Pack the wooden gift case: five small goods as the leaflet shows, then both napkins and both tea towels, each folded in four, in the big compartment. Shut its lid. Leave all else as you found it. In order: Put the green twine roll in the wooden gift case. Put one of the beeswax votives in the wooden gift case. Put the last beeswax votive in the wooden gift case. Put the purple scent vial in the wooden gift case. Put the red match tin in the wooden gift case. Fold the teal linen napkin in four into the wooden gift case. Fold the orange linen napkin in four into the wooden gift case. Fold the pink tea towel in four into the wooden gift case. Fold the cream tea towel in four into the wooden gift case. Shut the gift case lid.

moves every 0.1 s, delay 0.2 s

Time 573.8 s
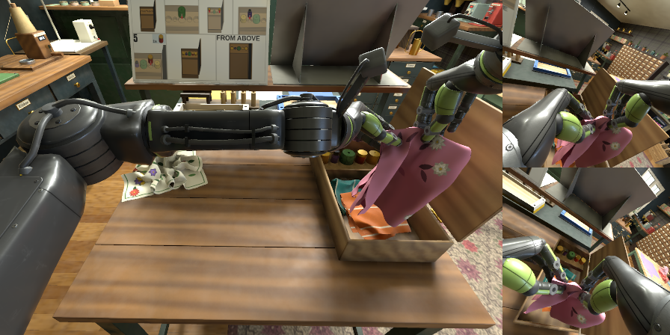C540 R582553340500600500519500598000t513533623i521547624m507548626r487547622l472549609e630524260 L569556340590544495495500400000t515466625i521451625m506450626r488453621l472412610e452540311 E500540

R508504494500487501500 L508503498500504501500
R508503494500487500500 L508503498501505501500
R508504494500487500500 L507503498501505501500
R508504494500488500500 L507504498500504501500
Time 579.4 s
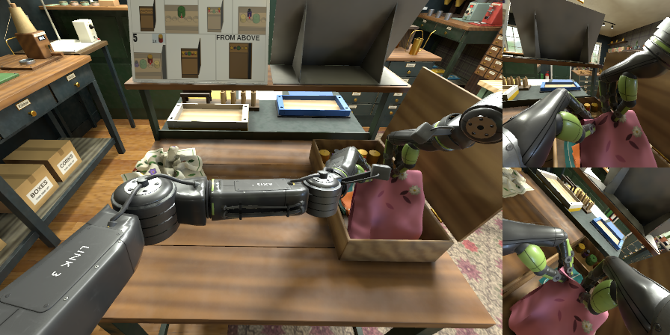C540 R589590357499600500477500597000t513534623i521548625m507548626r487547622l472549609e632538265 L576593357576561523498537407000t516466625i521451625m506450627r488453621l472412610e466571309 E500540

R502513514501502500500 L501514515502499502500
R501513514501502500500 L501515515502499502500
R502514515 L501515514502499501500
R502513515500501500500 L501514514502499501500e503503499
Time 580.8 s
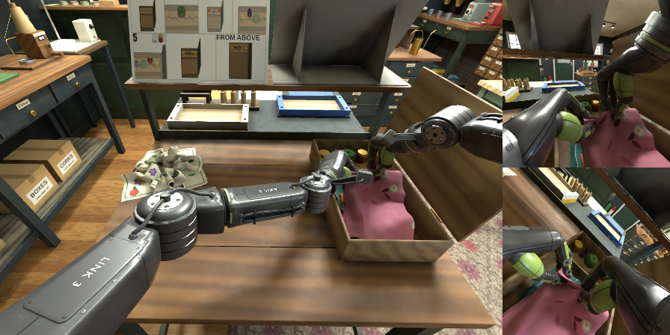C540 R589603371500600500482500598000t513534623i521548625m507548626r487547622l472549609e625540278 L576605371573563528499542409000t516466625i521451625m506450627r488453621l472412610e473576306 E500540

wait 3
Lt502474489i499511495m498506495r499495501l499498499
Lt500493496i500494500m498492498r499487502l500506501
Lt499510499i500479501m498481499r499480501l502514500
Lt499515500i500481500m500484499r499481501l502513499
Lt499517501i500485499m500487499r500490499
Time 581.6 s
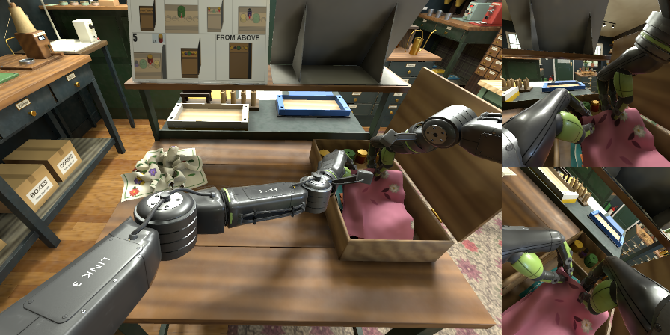C540 R589602371500600500482500598000t513534623i521547625m507548626r487547622l472549609e626540278 L576605371573563528499542409003t516463624i521446626m504445626r487445622l472418611e473576306 E500540

Lt500508501m500493500r501496499l499498499
Lt500502500r501496499l499497499
Li500499500
Lt500499500r500497500
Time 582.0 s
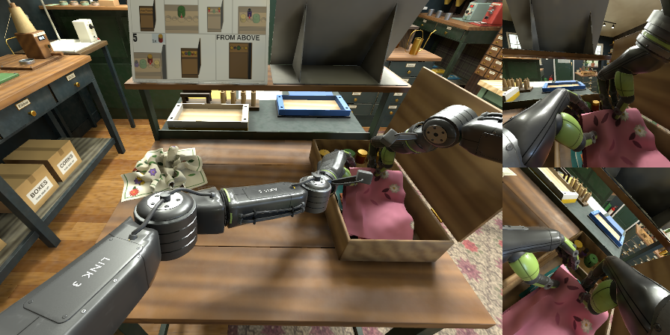C540 R589602371500600500482500598000t513534623i521547625m507548626r487547622l472549609e626540277 L576606371573563528499542409037t515480624i521428625m504428625r487431622l473426610e473576306 E500540

L502500499
hold
L501499499
hold
L501499500
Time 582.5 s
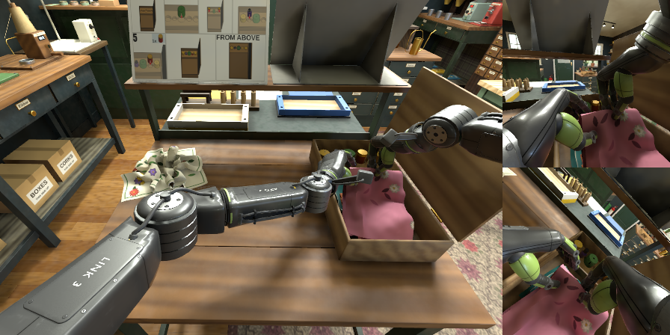C540 R589602371500600500482500598000t513534623i521547625m507548626r487547622l472549609e626540277 L576605371573563528499542409036t515479624i521428625m504427625r487427622l472425609e473576306 E500540

hold
hold
hold
R501501500 L497495497
R501502501 L491489495
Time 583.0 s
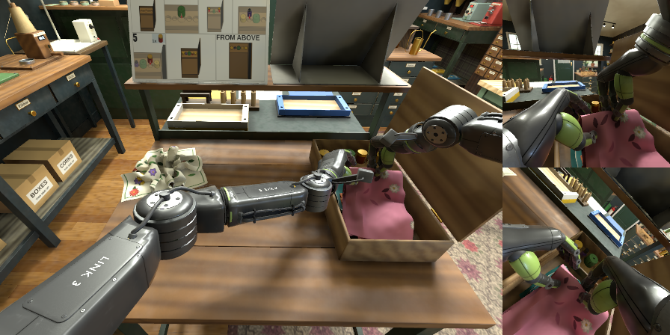C540 R589602371500600500482500598000t513534623i521547625m507548626r487547622l472549609e626540278 L576605371573563528499542409036t515479624i521428625m504427625r487427622l472425609e473575306 E500540

R501503502 L485481494
R501503503500501500500 L481477491e466482510
R501505504499501500500 L477477489499501502500
R501508506497500499500 L474481488497502504500
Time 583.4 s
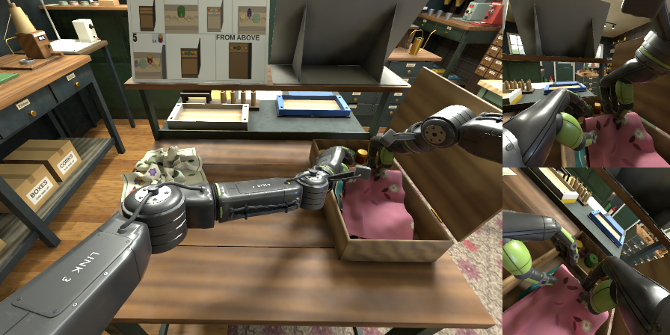C540 R589603371500600500482500598000t513534623i521547625m507548626r487547622l472549609e625540278 L572600369573563528499542409036t515479624i521428625m504427625r487427622l472425609e467573308 E500540

R501511508495500499500 L472486487495503505500
R501513510493500499500 L471489486493504506500e461468504
R500513510492500498500 L470492486492505507500
R500513510492500498500 L469493487493505508500
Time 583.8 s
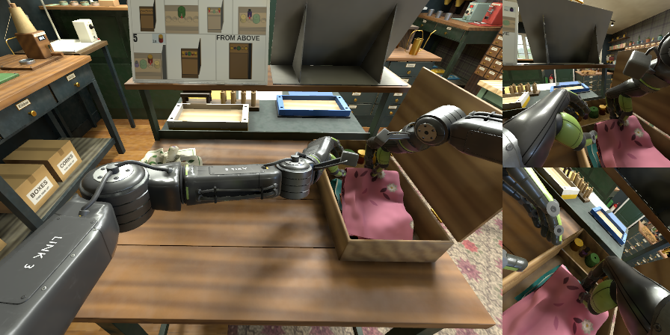C540 R589606374501600495483505598000t513534623i521547625m507548626r487547622l472549609e622541282 L560591364570567524495538408036t515479624i521428625m504427625r487427622l472425609e454564312 E500540

R500511508493500499500 L468495489494505510500
R500510507494500499500 L468497491495506511500e468464493
R501509506495501499500 L468498492496506512500e471464491
R501509505495501499500 L467499494497506512500e473465489
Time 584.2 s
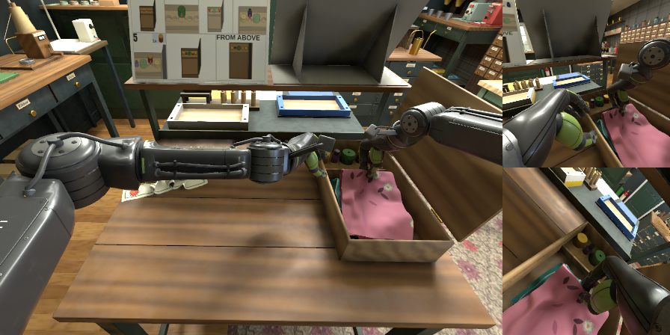C540 R589611378503599483483517597000t513534623i521547625m507548626r487547622l472549609e615544291 L546589359563576513486528405036t515479624i521428625m504427625r487427622l472425609e441551312 E500540

R501508504495500499500 L467500496497506512500
R500508504495500499500 L467500497497506513500
R501508504494501499500 L467501496498506513500
R500508503495501499500 L468501496498506512500
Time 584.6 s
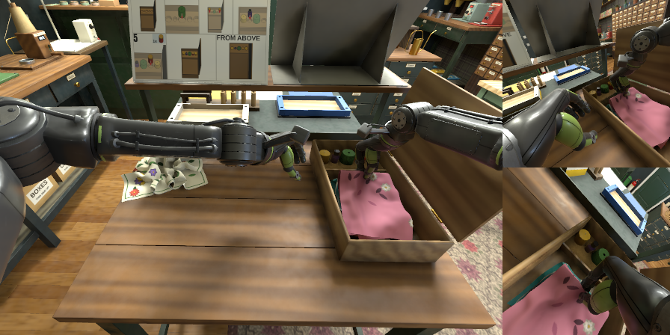C540 R589615380504597476484525596000t513534623i521547625m507548626r487547622l472549609e609546296 L531589356550586504473520406036t515479624i521428625m504427625r487427622l472425609e432537308 E500540

R500506502496500499500 L473501497498504510500
R500504502497500500500 L482500497499503508500
R501503501 L491501497499502505500
hold
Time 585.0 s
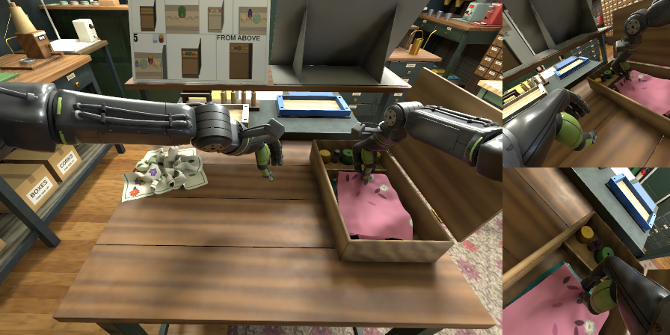C540 R589617382505595468485532593000t513534623i521547625m507548626r487547622l472549609e603549300 L517589355535594497463511408036t515479624i521428625m504427625r487427622l472425609e425528303 E500540

hold
hold
hold
R501501498t505524491i498487494m498492495r500502500l500501500
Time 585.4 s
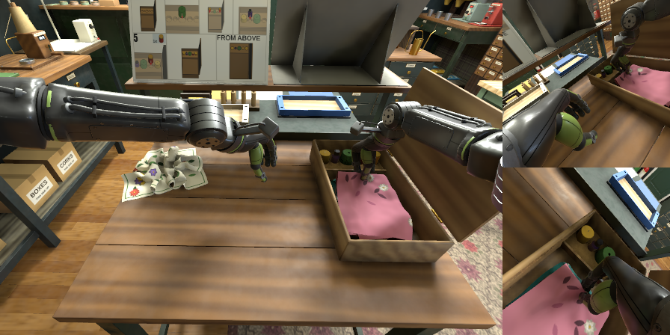C540 R589618382505594467485534593000t513534623i521547625m507548626r487547622l472549609e601550301 L514589354531595496461509408036t515479624i521428625m504427625r487427622l472425609e425527303 E500540

R502502497t503513497i499501500m497501498r500510501l500506500
R502502496t502499501i500514501m498513500r500513500l499515501
R502502497t502493501i500518500m499513500r500514500l500516500
R501501497t502490501i500516499m499512499r501508499l500509500
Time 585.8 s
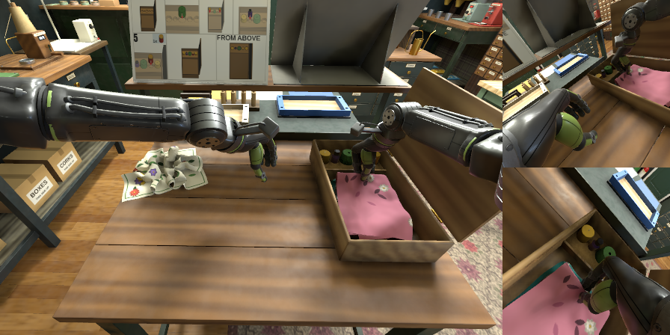C540 R589618381505594467485534593000t513535623i521550626m505551626r487553622l472553609e602550301 L514589354531595496461509408036t515479624i521428625m504427625r487427622l472425609e425527303 E500540

R501501497i500509500m499508500r500508500l501506499
R501500497t500498500i500502500
R501500497m500502500r500503500
R501500497i500499500
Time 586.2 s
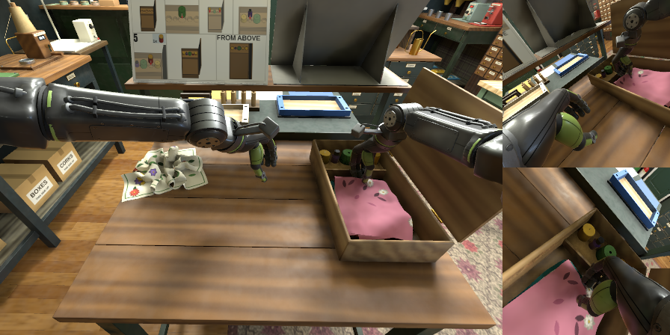C540 R589618380505594467485533593025t515527624i521567625m504565625r487565622l472567609e603550300 L514589354531595496461509408036t515479624i521428625m504427625r487427622l472425609e425527303 E500540

Rl500501500
hold
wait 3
R500501499
hold
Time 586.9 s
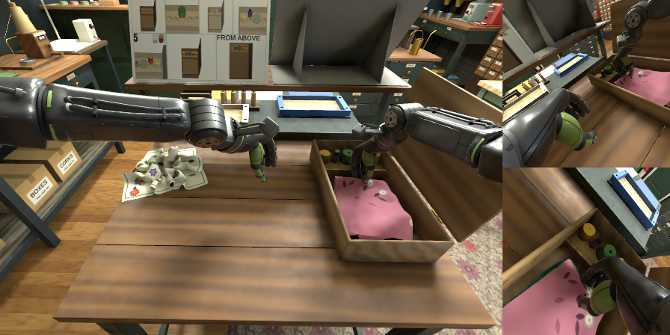C540 R589618380505594467485533593024t515527624i521566625m504566625r488567622l472569609e604549300 L514589354531595496461509408036t515479624i521428625m504427625r487427622l472425609e425527303 E500540

hold
hold
R501495499 L495501499501502502500
R500489498501500500500e498487500 L487501499501505504500e485497492
R500481497503500500500 L477500498501508506500
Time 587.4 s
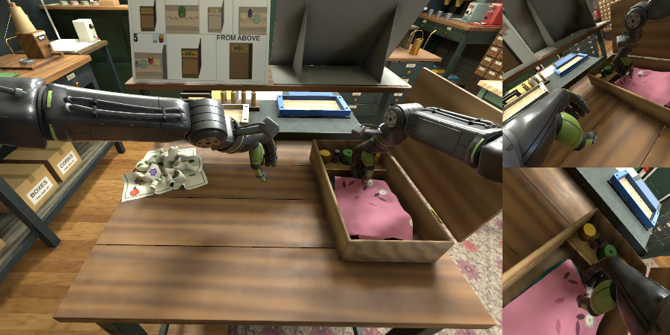C540 R589618380505594467485534593024t515527624i521566625m504566625r488567622l472569609e604549300 L514589354531595496461509408036t515479624i521428625m504427625r487427622l472425609e425527303 E500540

R500476496504500501500 L471500497502509508500
R500475493504500501500 L469501495502510509500
R498475491504499501500 L469502495501511509500
R494475487505498501500 L470502495502510508500
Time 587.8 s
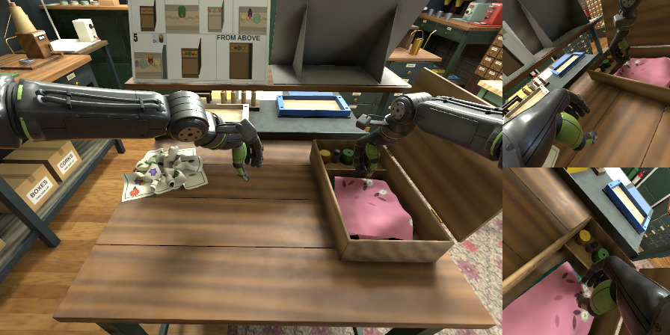C540 R588609379505596471485529594024t515527624i521566625m504566625r488567622l472569609e607544297 L503589354521598495450507414036t515479624i521428625m504427625r487427622l472425609e419526300 E500540

R490474482507497502500e515479482 L472503494503509507500
R488475478508497502500e516479479 L473504493503509506500
R487476477508497502500 L473504493503509506500
R486477477508497502500 L473504493502509506500
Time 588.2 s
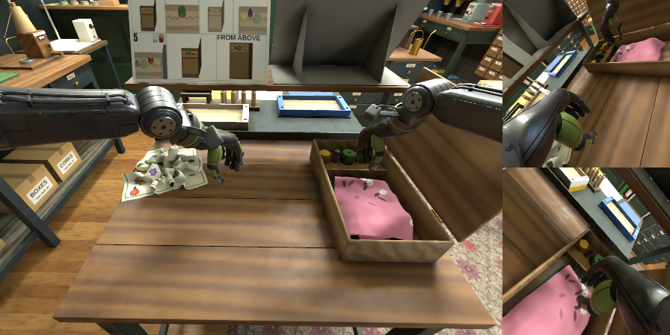C540 R585598373504598480482520596024t515527624i521566625m504566625r488567622l472569609e615537289 L490590352510599496437503422036t515479624i521428625m504427625r487427622l472425609e410528295 E500540

R487478478507497502500 L474504493502509506500e478507484
R490482482506497502500 L480504494502507504500
R493488487504498501500 L486503495502505503500
R497494493502499501500 L493502497
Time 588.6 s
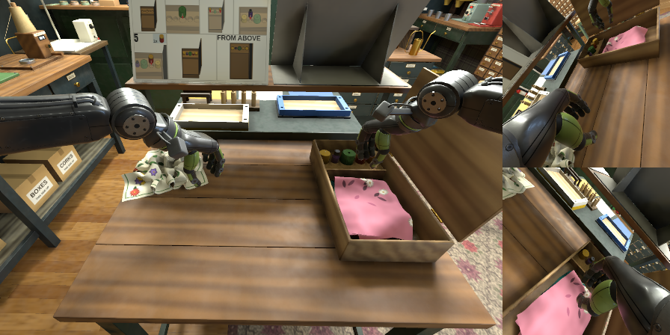C540 R579588365502600492477508597024t515527624i521566625m504566625r488567622l472569609e623532279 L478591350502600499427501432036t515479624i521428625m504427625r487427622l472425609e402530290 E500540

hold
hold
L502501499
B500501501
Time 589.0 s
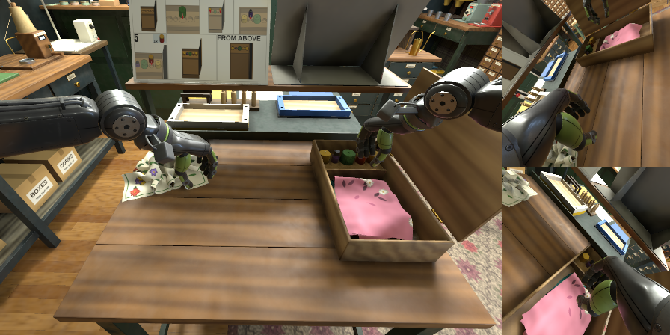C540 R577585363501600495476505597024t515527624i521566625m504566625r488567622l472569609e625532276 L475592349500600500425501434036t515479624i521428625m504427625r487427622l472425609e399531288 E500540

B501508504
B502520512
B503535520
B503548527
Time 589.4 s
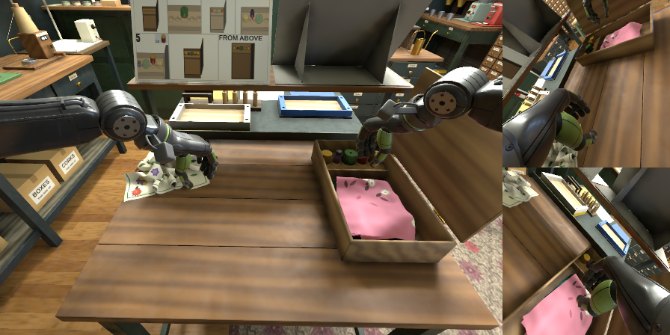C540 R577585363501600495476505597024t515527624i521566625m504566625r488567622l472569609e626532275 L474592349500600500425500434036t515479624i521428625m504427625r487427622l472425609e400531288 E500540

B504556530
B504558531
B504554530
L505500499500500501500 B503546526
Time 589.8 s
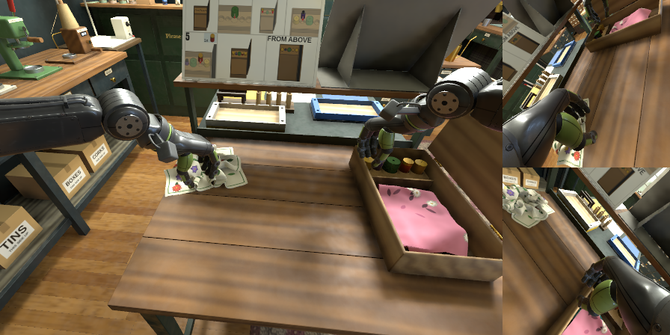C540 R579585363502600495476506597024t515527624i521566625m504566625r488567622l472569609e632532274 L477592349501600500425501434036t515479624i521428625m504427625r487427622l472425609e407531290 E500540

B502535520
B502521512
hold
hold
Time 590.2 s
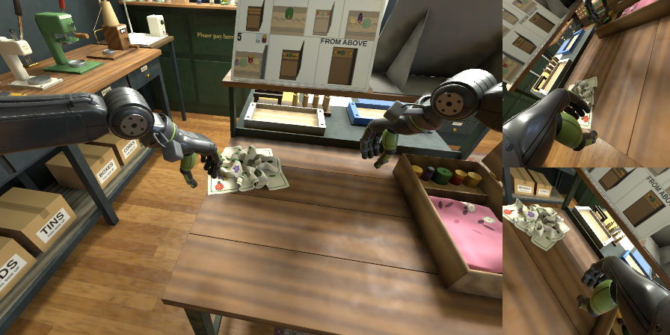C540 R581585362502600495476506597024t515527624i521566625m504566625r488567622l472569609e633532274 L479591349500600500425500434036t515479624i521428625m504427625r487427622l472425609e408530290 E500540

hold
hold
hold
hold
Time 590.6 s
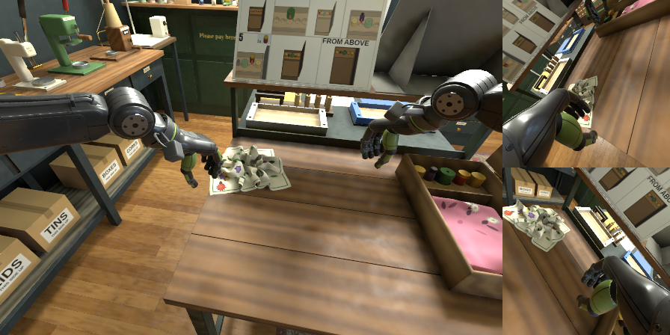C540 R580585363501600495476505597024t515527624i521566625m504566625r488567622l472569609e628533275 L478591349499600500425500434036t515479624i521428625m504427625r487427622l472425609e404530290 E500540

hold
hold
hold
hold
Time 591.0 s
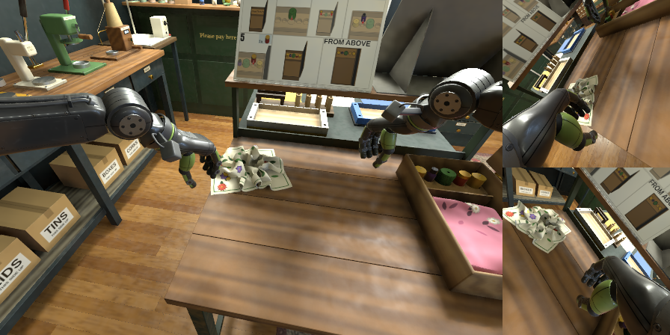C540 R580585363502600495476505597024t515527624i521566625m504566625r488567622l472569609e629532275 L477592349500600500425500434036t515479624i521428625m504427625r487427622l472425609e404530289 E500540

R494504502501497500500t500494500i500506500m500506500r500506500l500506500 L502504503
R485507506501494500500 L502507508500501500500
R476512512501490501500 L504511514500502500500
R470515515501488501500 L505514518500502500500
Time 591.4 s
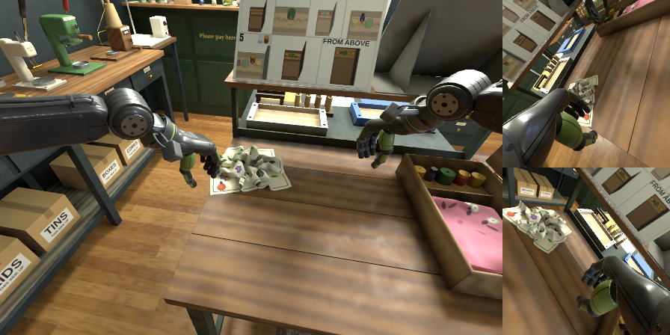C540 R578586364502600496473505596030t515524624i521570625m504570625r488570622l472572609e629532276 L477592350500600500425500434036t515479624i521428625m504427625r487427622l472425609e404530290 E500540

R467517516501487501500 L505515520500502500500
R466516516502486501500e470501532 L505515520500502500500
R466516515502486501500e468503532 L505515519500502500500
R467516515502487501500e466506532 L505515519501502500500
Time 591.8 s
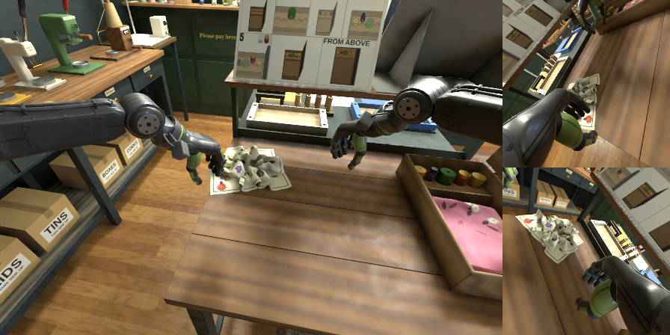C540 R565592370501600497456503590036t515521624i521572625m504572625r488573622l472575609e623535285 L479598358500600500423500437036t515479624i521428625m504427625r487427622l472425609e408534294 E500540

R467518516502487501500e464508531 L505515519501502500500
R468519516502486501500 L505516519500502500500
R470522515501486501500 L505518518
R473526515500487500500 L505521516
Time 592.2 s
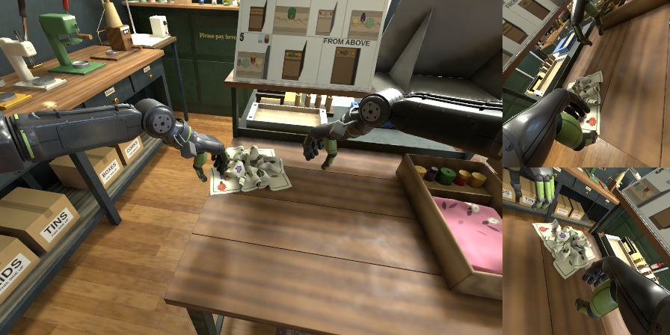C540 R550599377501600499439501579036t515521624i521572625m504572625r488573622l472575609e613539295 L480604367500600500421500439036t515479624i521428625m504427625r487427622l472425609e414540300 E500540

R475529514500488500500 L505522515
R476529513501488500500 L504522513501499501500e504517504
R482525510501490500500 L504519510
R488518507500493500500 L504513507
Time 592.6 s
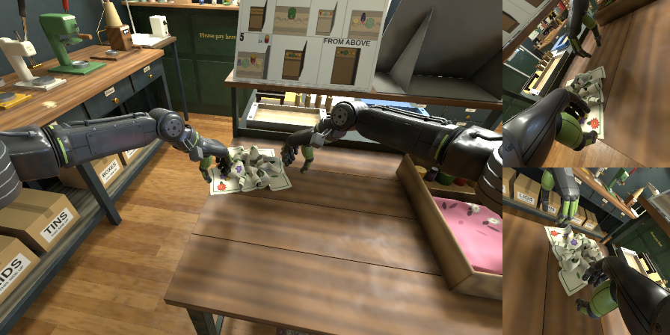C540 R538610383500600499425501566036t515521624i521572625m504572625r488573622l472575609e601549304 L482613375500600500420500440036t515479624i521428625m504427625r487427622l472425609e420547304 E500540

R495510503 L503507502500499500500
hold
hold
hold
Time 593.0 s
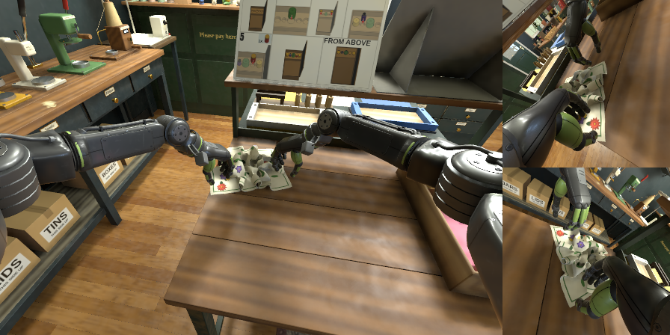C540 R533617386501600499419501559036t515521624i521572625m504572625r488573622l472575609e592557307 L483618377500600500421500439036t515479624i521428625m504427625r487427622l472425609e424550306 E500540

hold
hold
L501500499
L501499499
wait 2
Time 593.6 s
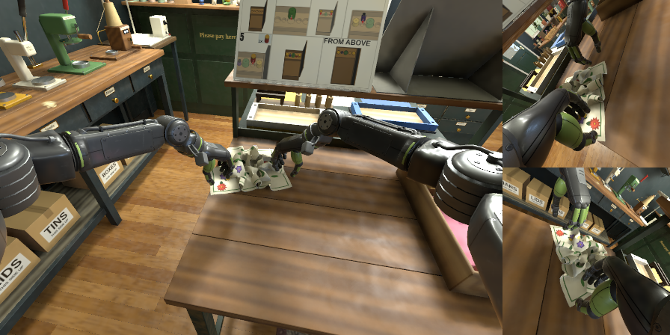C540 R533617386501600499420501559036t515521624i521572625m504572625r488573622l472575609e592557307 L483618377500600500421500439036t515479624i521428625m504427625r487427622l472425609e424550306 E500540

hold
R501505499501499500500t500503500i500499500r500499500l500499500 L502504499
R500509500501498500500t501508499i500496500m500498500 L503508499500501500500
R499514501500496500500t500503500i500499500m500499500 L503512500500502500500
R498516501500495501500t501507499i500496500m500497500r500499500l500499500 L503514501
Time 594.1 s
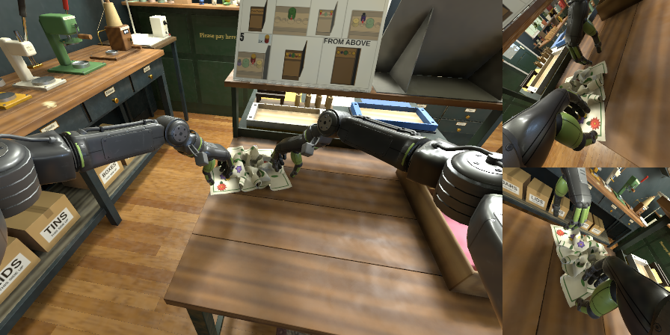C540 R533618386501600500419501559034t515523624i521572625m504572625r488572622l472574609e592557308 L483619378500600500421500439036t515479624i521428625m504427625r487427622l472425609e424550306 E500540

R498518501500495501500t500496501i500501500m500499500 L503516501500501500500
R498517501500496500500 L504515501500502500500
R499515501500497500500m500501500 L503512500
R500511500500497500500 L503509499
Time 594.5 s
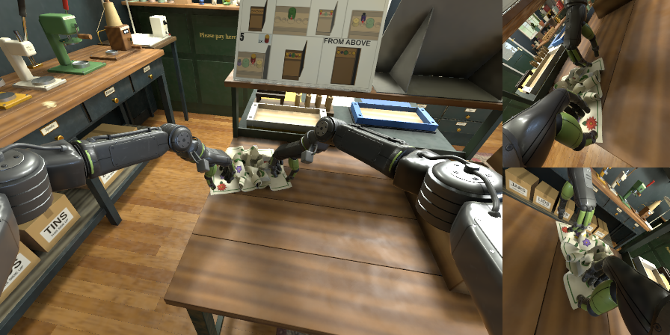C540 R532624387500600500415500553029t515526624i521570625m504570625r488571622l472573609e588562308 L483624379500600500420500441036t515479624i521428625m504427625r487427622l472425609e426555307 E500540

R501506499 L502505499
hold
hold
hold
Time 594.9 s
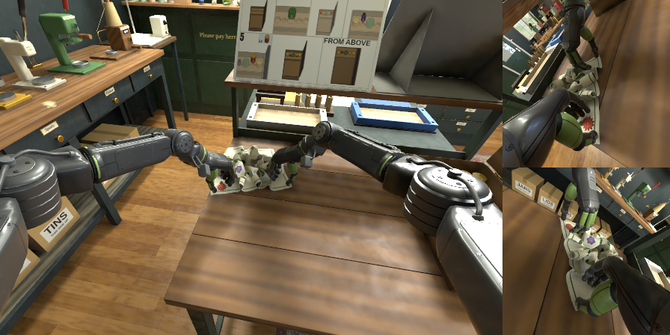C540 R531628387500600500413500550033t515523625i521571625m504571625r488571622l472573609e584565309 L484628379500600500419500441036t515479624i521428625m504427625r487427622l472425609e427558307 E500540

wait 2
R501502499 L501502499
R501504499 L501503499
R501505499 L502504498
R501504499 L502504498
R501504498 L502504498
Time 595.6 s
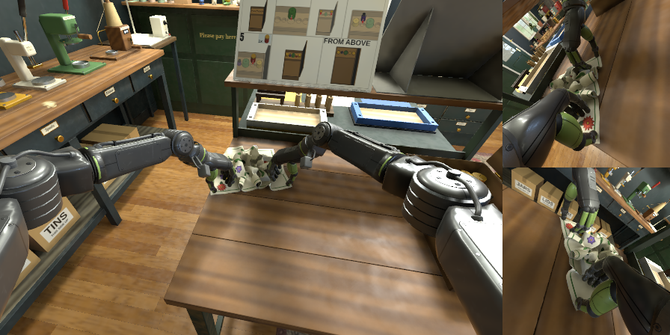C540 R531629388500600500414500550033t515523625i521571625m504571625r488571622l472573609e584566309 L484628379500600500419500441036t515479624i521428625m504427625r487427622l472425609e427558307 E500540

R501505498 L501504498
L501505498
R501506499
hold
